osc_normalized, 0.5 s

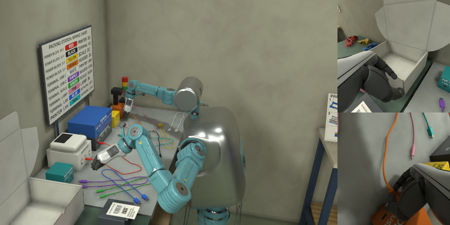R 665 -529 23, 35 -43 -83, -3 88 -47, 1, tips 19 35 106, 19 57 108, 7 45 64. L 477 400 214, 50 -28 -82, -50 -86 0, 14, tips 15 -26 124, 15 -68 126, 7 -43 74. Base. Camera -8 1522 974, 17 -90 -40, -98 -20 4

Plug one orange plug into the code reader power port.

[0.066, -0.005, 0.007, 0.004, -0.030, 0.086, 1.00, -0.003, 0.002, -0.007, 0.000, 0.000, 0.000, 0.000, 0.000, 0.000, 0.000, 0.000, 0.000, 0.000, 0.000, 0.000, 0.69, 0.000, 0.000, 0.000, 0.000, 0.000, 0.000, 0.000, 0.000, 0.000, -0.002, 0.001, -0.001]
